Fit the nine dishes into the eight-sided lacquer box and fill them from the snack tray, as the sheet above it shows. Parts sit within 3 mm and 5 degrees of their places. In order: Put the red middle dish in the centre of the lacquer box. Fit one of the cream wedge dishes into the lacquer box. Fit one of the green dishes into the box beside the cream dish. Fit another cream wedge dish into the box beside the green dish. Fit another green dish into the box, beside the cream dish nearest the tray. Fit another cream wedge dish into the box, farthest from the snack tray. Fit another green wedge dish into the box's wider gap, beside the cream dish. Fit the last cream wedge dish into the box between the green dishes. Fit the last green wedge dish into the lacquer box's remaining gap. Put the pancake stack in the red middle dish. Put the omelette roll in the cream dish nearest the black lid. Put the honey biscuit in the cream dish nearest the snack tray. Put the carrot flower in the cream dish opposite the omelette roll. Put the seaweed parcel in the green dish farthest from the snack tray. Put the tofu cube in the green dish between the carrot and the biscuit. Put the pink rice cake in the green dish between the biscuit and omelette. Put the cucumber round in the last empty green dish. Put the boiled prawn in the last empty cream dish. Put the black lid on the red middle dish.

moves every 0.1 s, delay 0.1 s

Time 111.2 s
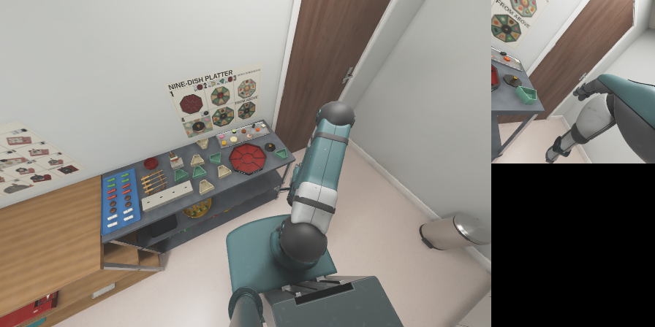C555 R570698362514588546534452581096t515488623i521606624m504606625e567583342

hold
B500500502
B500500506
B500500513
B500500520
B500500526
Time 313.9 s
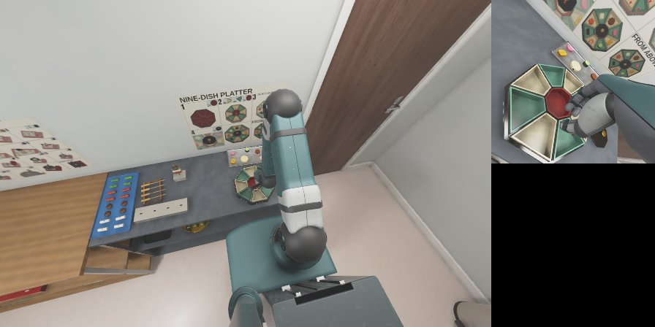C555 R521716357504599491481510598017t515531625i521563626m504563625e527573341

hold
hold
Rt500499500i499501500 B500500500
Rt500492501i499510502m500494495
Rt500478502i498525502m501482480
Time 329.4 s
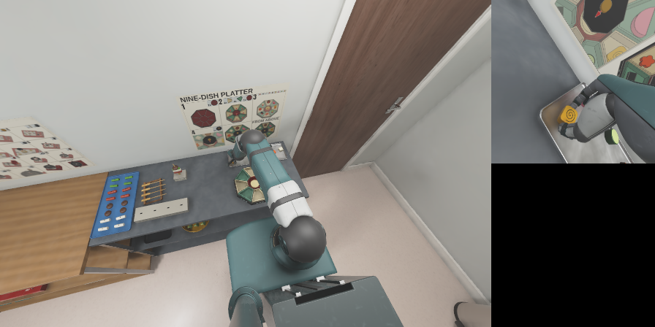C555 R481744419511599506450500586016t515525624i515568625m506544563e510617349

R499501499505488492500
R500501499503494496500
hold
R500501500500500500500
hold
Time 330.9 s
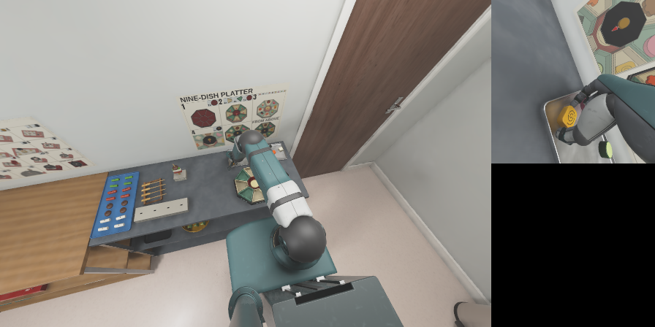C555 R481744419519597515437501578029t515516624i515578625m506543569e508617349

Rm500501504
R500499500m500501503
hold
R500498500
hold
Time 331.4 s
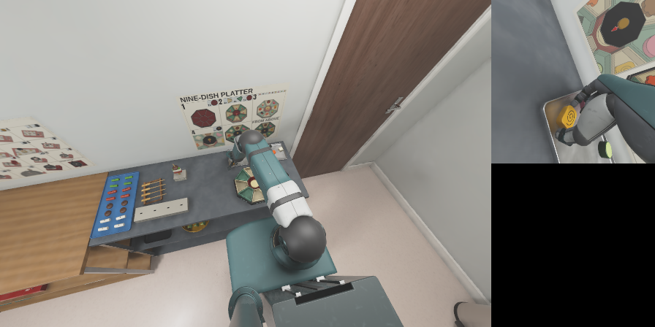C555 R481744419519597515437501578030t515515624i515578625m506544574e508617349

hold
hold
Rt500505500i500495500
hold
Ri500495500
Rt500504500i500494500
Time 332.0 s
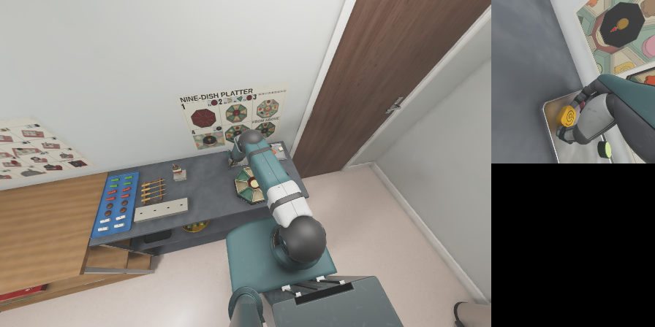C555 R481744419519597515437501578025t515519624i515574625m506544574e508616349

hold
Rt500501500i500498500
Rt501504500i501496499m500500498
Rm500500497
R500496500t501506499i501494499m500500497
R500489500t500505499m500500497
R500480500m500500497
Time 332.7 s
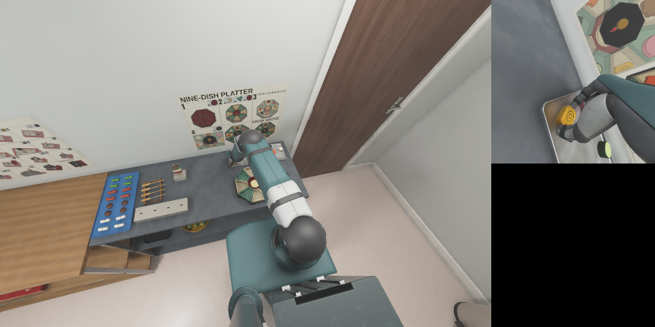C555 R481743419519597514437501578022t515521625i515571625m506544571e508616349

R501472499m500500497
R511472492500502500500
R529478481500505501500
R544487471499508501500
R551494465499509501500
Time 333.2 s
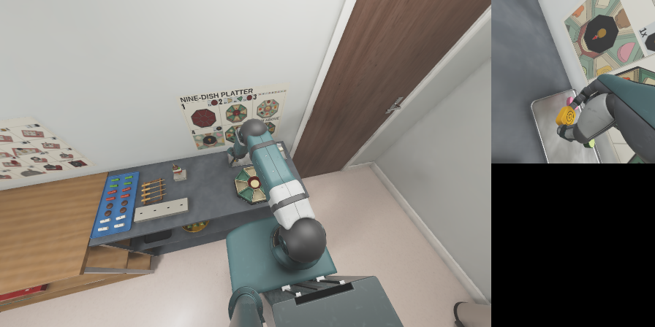C555 R486731415519597514440500580020t515522624i516570625m506544568e511602348

R555499463499510501500
R556500463499510501500
R556500463499510500500
R556501462499510500500
R556501463500511499500
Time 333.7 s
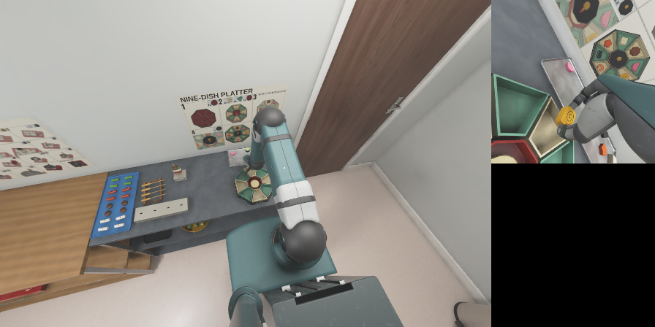C555 R516730394519598510456499590020t515522624i516569625m506544568e526591349

R554500465500510499500
R546503470500509498500
R534508478499507499500t501505499
R522509486499504499500
R511505494
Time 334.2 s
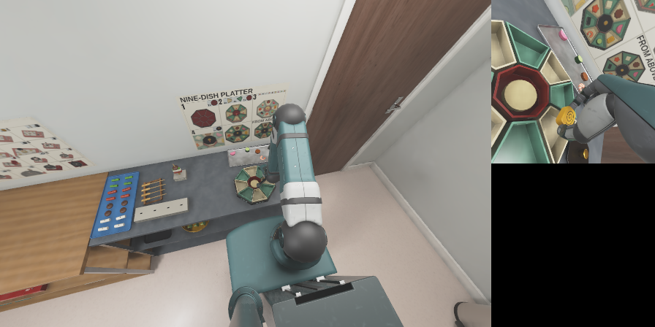C555 R538732379521597507471500596019t515522624i516569625m506544568e539592350

hold
hold
hold
R501502502501501501500
R500504503501502501500
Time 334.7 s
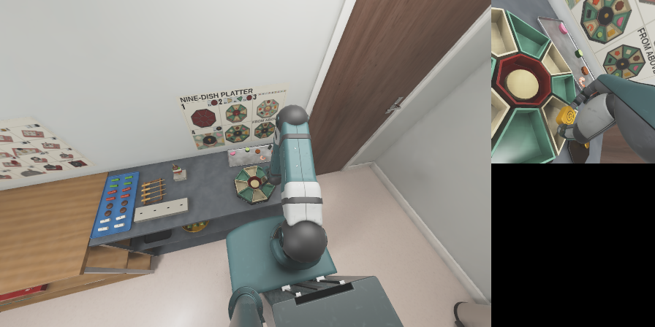C555 R539732378522597506471500596019t516523624i516569625m506544568e540592350

R500505502
R500504501
R500503500
hold
hold
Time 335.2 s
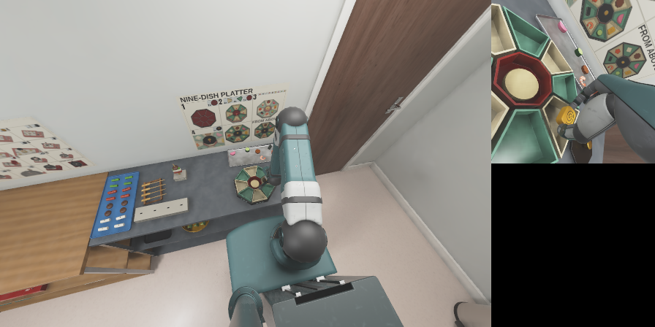C555 R539734379521598507473499596019t516523624i516569625m506544568e540594351

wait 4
R499500500
hold
hold
hold
Rt500502500i500498500
Rt501500500i500499500
Rt500498500i500502500
Rt500496500i500504500
Rt499494500i500507500m500500502
Rm500500504
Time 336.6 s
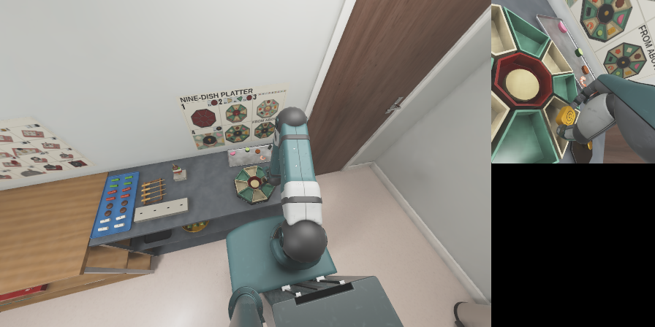C555 R539734379521598507473499596023t516520624i515573626m506544568e540594351

Rt500498500m500500505
Rm500500504
R500496500
R500491500
R500490499m500500501
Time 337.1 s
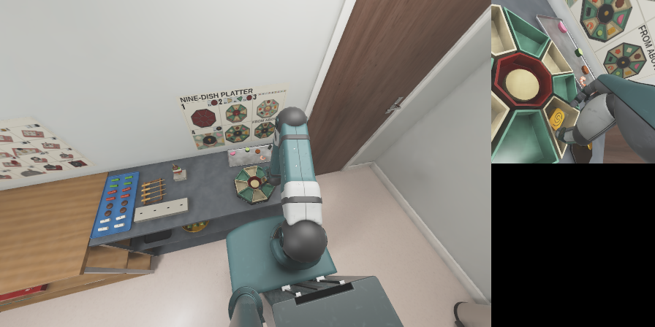C555 R539733378521598507473499596029t515517624i515577626m506543573e540593351

hold
hold
hold
R497499516500504504500t500499501
R495499533500509508500
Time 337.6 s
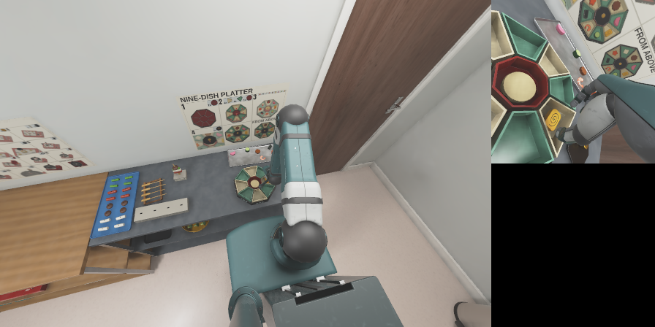C555 R539731378521598507473499596029t515517624i515577626m506543574e540591350

R492499550500512511500t500499500
R490499560500515513500
R488498567500517515500
R488498569500517515500
R488498569500517515500
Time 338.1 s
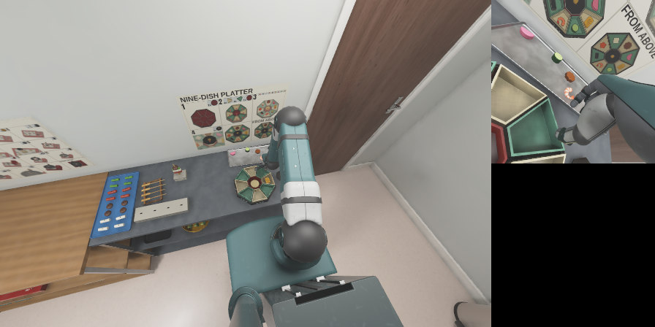C555 R534731404502600504496497600030t515515624i515577626m506543574e538594351

R488499568501517515500
R489503565501517514500
R490509557501515513500
R494518537501510508500
R498523515501504503500
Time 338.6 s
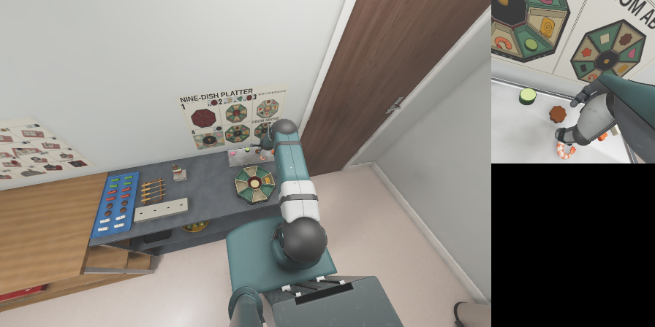C555 R527732438478597506526500597030t515515624i515577626m506543574e536611354

R500517503
R501507500501500500500
hold
hold
hold
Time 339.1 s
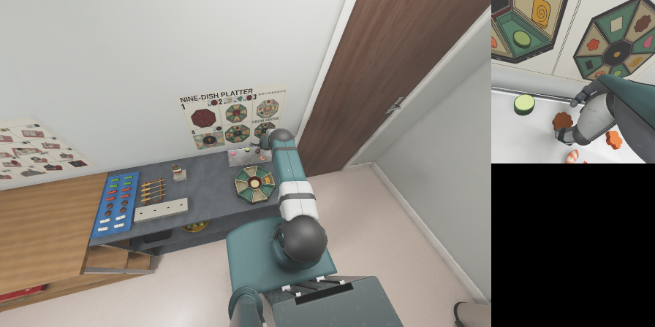C555 R526739442475597507529501596030t515515624i515577626m506543574e536620354

hold
R500507499
R499513499501500500500
R499514499
R500511500
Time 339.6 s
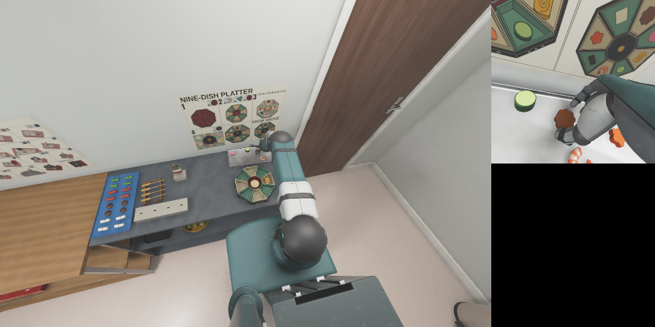C555 R526742442475597508529500596030t515515624i515577626m506543574e536623354

R501506500
hold
R500500500
hold
Rt500505500i500495500
hold
Rt500505500i500495500
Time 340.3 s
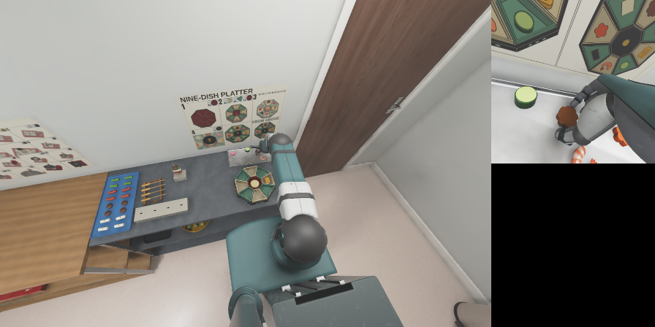C555 R526744442475597508529500596029t515516624i515576626m506543574e536626354

Rt500504500i500494500
Rt500504500i500494500
Rt500502500i500497499
R500499500t500504499i500496499m500500497
R500492500
R500483500t500506499i500494499m500500497
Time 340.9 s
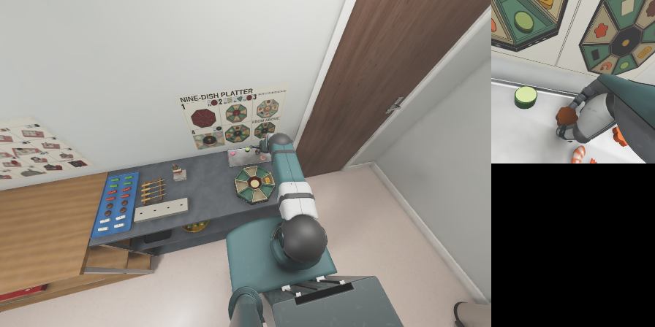C555 R526744442475597508529500596022t515520624i515571625m507544573e536625354

R499473498m500500497
R498469492
R491475472500498500500m500500497
R485485451500496499500
R480493437499495499500
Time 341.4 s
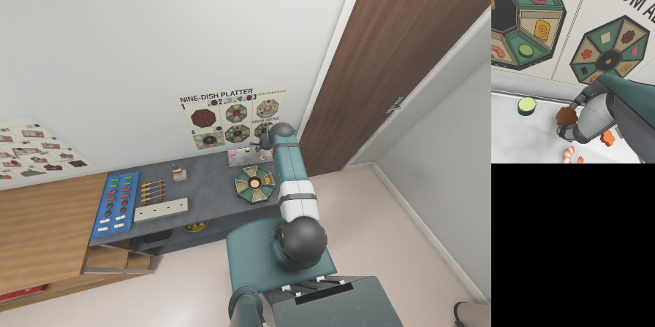C556 R524732434475596508528499596021t515521624i515570625m507544568e534606353

R479498433499494499500
R479501434499494499500
R480502438499494500500
R483506450499496500500
R488509465499497500500
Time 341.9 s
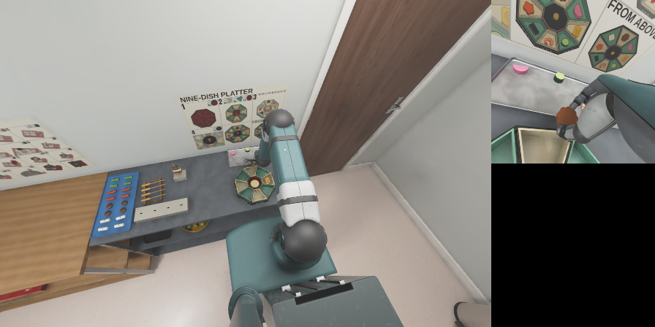C555 R516730404476597506519499598021t515521624i515570625m507544567e529595351

R493507482
R496503494
hold
R499500500500500500500
R500501500500499500500
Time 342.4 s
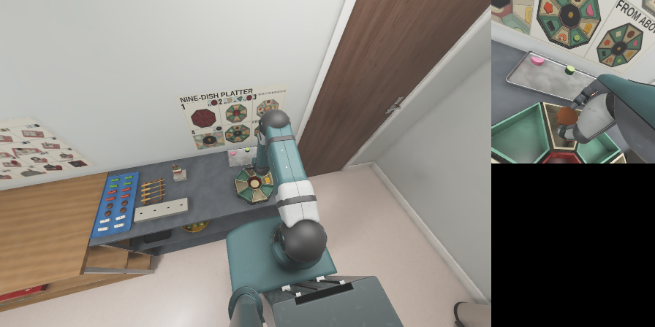C555 R513733395475597505516499599021t515521624i515570625m507544567e526596351

R500503500500497498500
R500505500501494496500
R499504500
R499502500500498499500
R500500501
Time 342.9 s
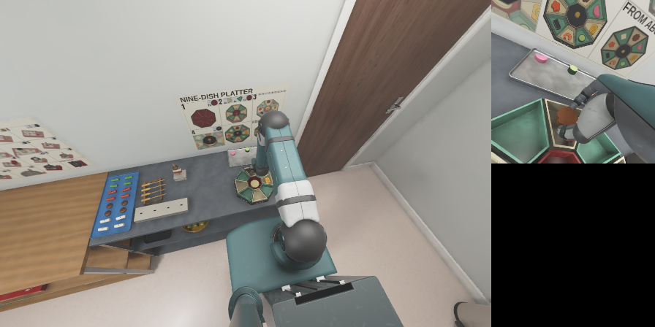C555 R513735395479598504511498599021t515521624i515570625m507544567e526597351

hold
hold
R501499500
R501499501501500500500
R501499501t499505499
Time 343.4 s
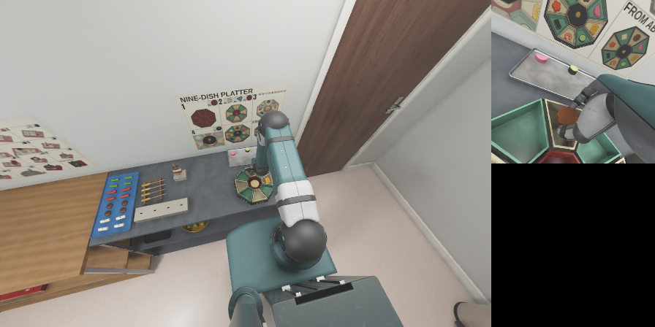C555 R513735395479598504511498599021t515521624i515570625m507544567e526597351

hold
hold
hold
Rt500503500i501497500
Rt501500500i500499500
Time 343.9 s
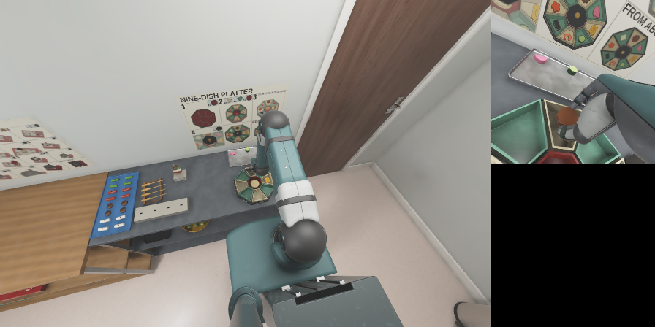C555 R513734395479598505511497599021t514521624i515571626m507544567e526597351

Rt500498500i500502500
Rt500496500i500504500
hold
Rt500498500i500504500m500500501
Rt501500500m500500504
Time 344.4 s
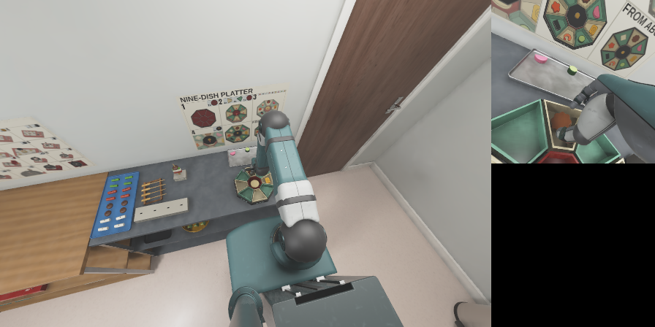C555 R513734395479598505511497599027t514517624i515575626m507544568e526597351

Rm500500505
R500497500m500500505
R500491500
R500490500
R500494499
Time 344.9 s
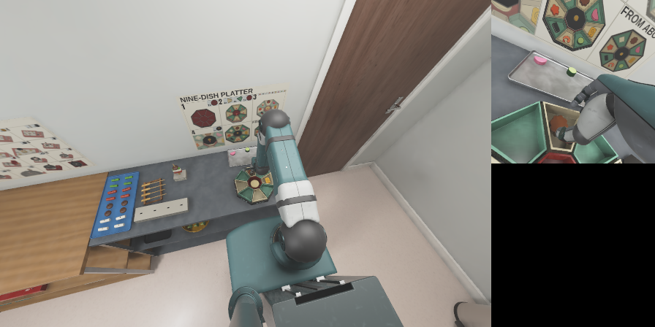C555 R513732395479598505511497599028t515517624i515577626m507543574e526595350

hold
hold
hold
R509500511500498496500
R520500523500496493500
R531499534500494490500
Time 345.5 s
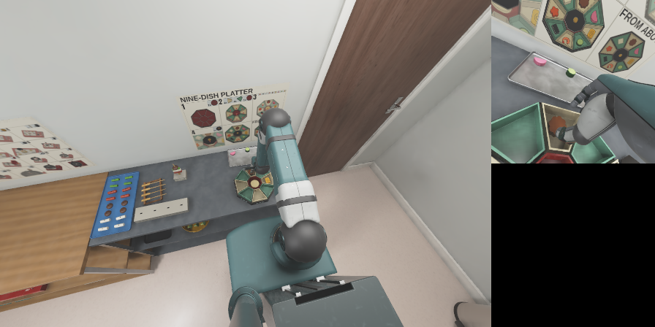C555 R514731397481598505509497600028t515517624i515577626m507543574e527594351

R538498541501493488500
R542498546501492487500
R545498548500492486500
R546498550499491486500
R546499549499491487500
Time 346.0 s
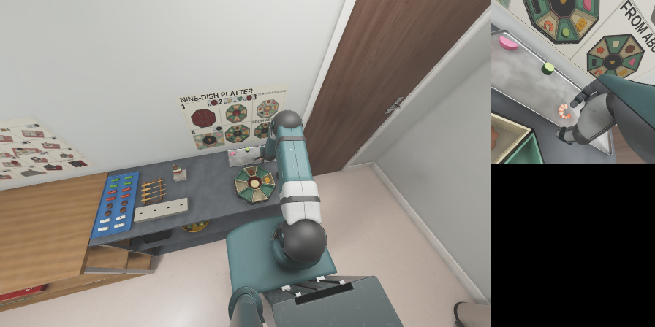C555 R534731418502600504496496600028t515517624i515577626m507543574e538599352

R543503546500492488500
R538508540500493490500
R525517525500495493500
R512522511
R503516502
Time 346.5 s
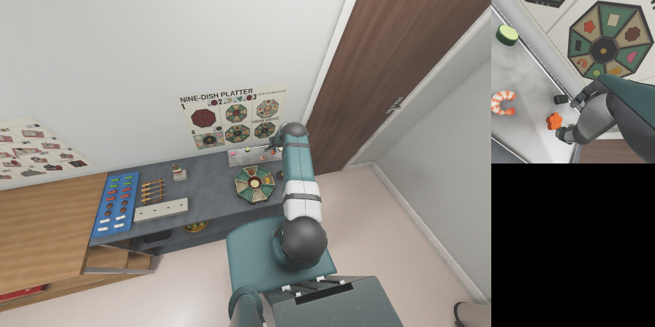C555 R554734440520598503482501598028t515517624i515577626m507543574e547614354

hold
hold
hold
R500505499
R501510498500499499500
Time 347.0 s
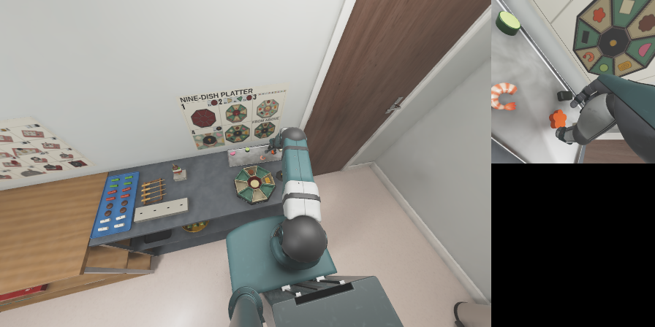C555 R555738440521598504482500598028t515517624i515577626m507543574e547619354

R501512498
R501510500
R500508500
R500507500
R500504500
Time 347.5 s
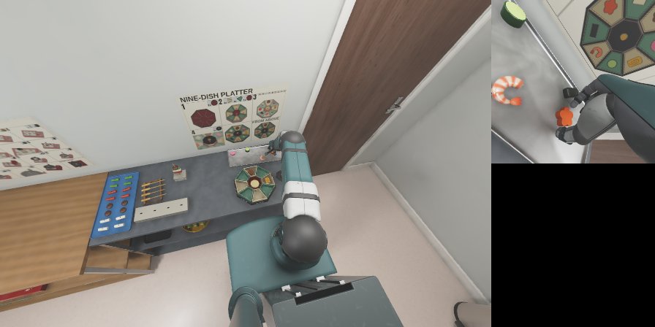C555 R555743440522597504481500598028t515517624i515577626m507543574e547623354

hold
hold
Rt500505500i500494500
hold
Ri500494500
Rt500504500i500494500
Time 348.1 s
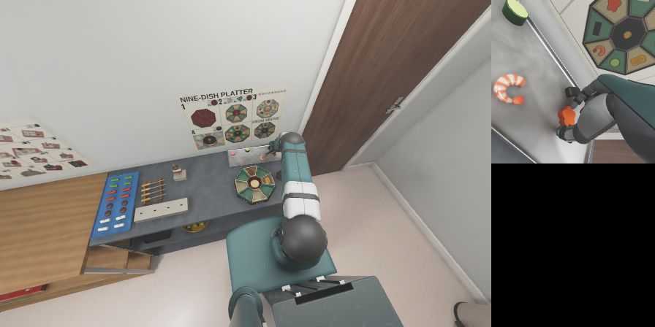C555 R555744440522597504481500598022t515520624i515572626m507543574e547624354

Ri500494500
Rt499500500i501497499
Rt500504499i501494498
Rt500509498i501491497m500500497
Rt501512498i501491498
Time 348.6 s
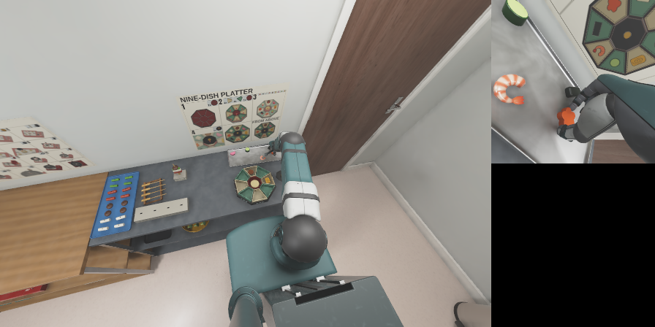C555 R555744440522597504481500598019t515521624i515568625m507543574e547624354

Rt501511498m500500497
R500500500500502502500i501491498m500500497
R501500500500506505500m500500497
R502500500500512509500m500500497
R503500501499518514500
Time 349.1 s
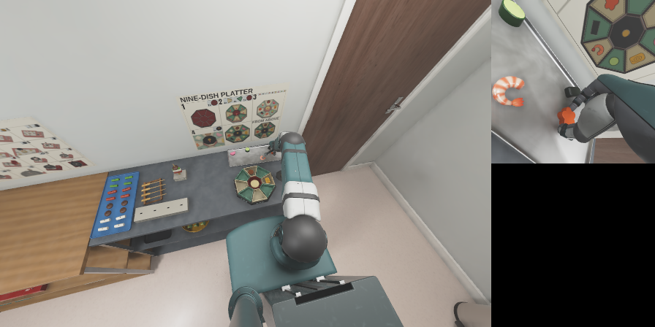C555 R555744440519598503485500599017t515524624i515567625m507544569e548625354

R503500500500522516500m500500497
R503500500501523517500
R502500499502521515500t502509498m500500497
R502501499502516511500
R501501499502510507500
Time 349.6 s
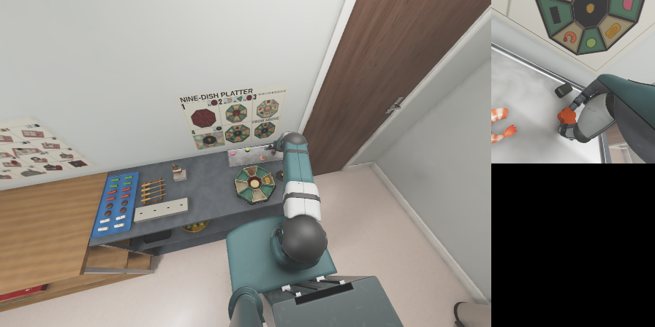C555 R555744440491600503524500597016t515524624i515567625m507544564e550625353

Rm500501499
hold
hold
Rt501504499i501495499
Rt499500500i500500501m500499500
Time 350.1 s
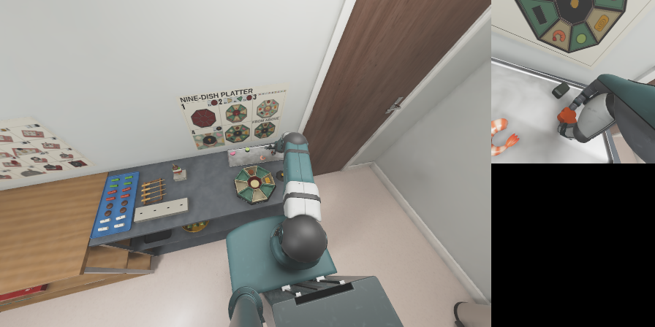C555 R556744440487599504530500595017t516524624i515567625m507545563e550625353

Rt500498500i500502500
Rt500496500i500504500
Rt500496500i500504499
hold
Ri500503500m500500505
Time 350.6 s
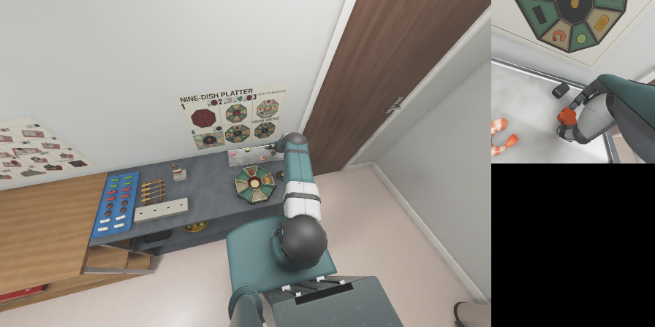C555 R556744440487599504530500595023t516520624i515572625m507544563e550625353

Rm500500506
R501499500i500502500m500500506
Rm499500506
R500499500i500501500m499500505
hold
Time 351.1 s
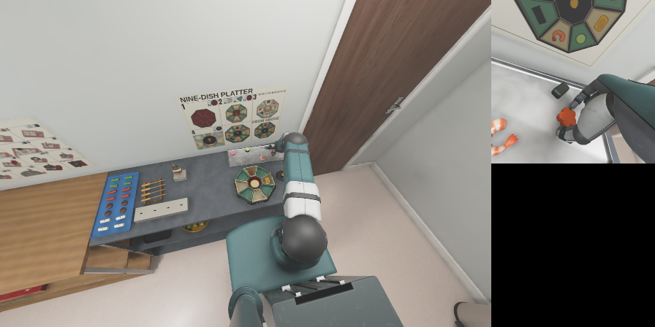C555 R556744440487599504530500595025t515519624i515575625m506543572e550624353

hold
hold
R500495500
R500491500
R500489501
R500491500
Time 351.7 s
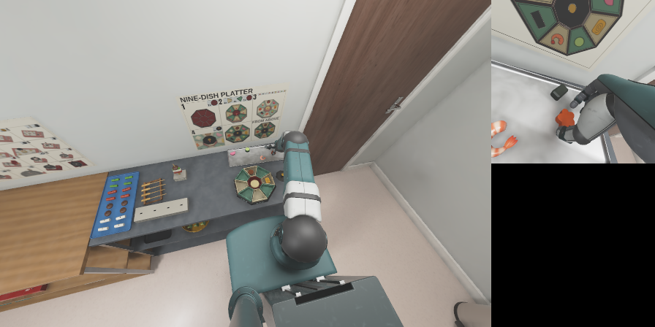C555 R556742440487599505530499595025t515519624i515575625m506543574e550621354

R500494500
hold
R500500500
hold
R500500500500499499500t500499500i500501500
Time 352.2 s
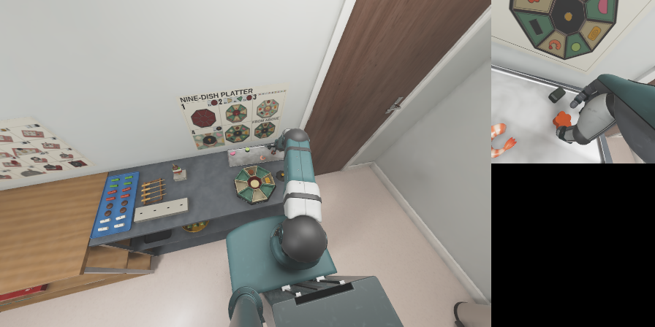C555 R556740440487599504530500595025t515519624i515575625m506543574e550620354

R499500499500495497500
R499500499499491493500
R498500500499486490500
R497500500499482487500
R497500499498479485500
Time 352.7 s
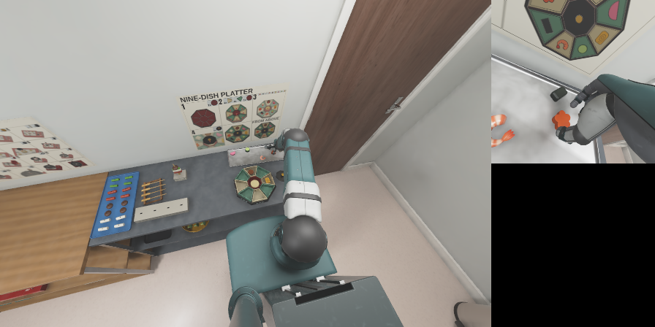C555 R556740440498600502515498599027t515518624i515576625m506543574e549620354

R497501499498479484500
R497505500499483488500
R498509499499489492500
R499510499
R500508500500499499500
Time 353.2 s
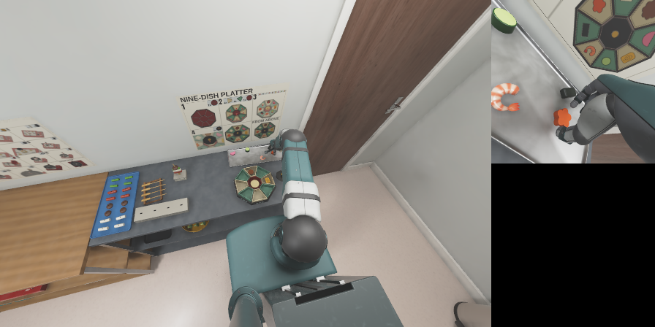C555 R555742439518598502486500599027t515518624i515576625m506543574e548621354

R500505500
R500502500
hold
hold
Rt500504500i500496500
hold
